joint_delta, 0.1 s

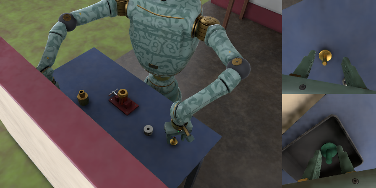R joints 98 37 -118 56 -97 80 -146, 600 -362 38, 0 0 -100, -66 -75 1, 33. L joints 106 45 -118 85 -104 81 -127, 541 306 76, 0 -1 -100, 65 -76 1, 57. Torso joints 322. Base. Camera 1171 455 1099, -59 -31 -75, -47 88 1

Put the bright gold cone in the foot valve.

R519507497517496515501503 L489512497550479479551490 B500500500
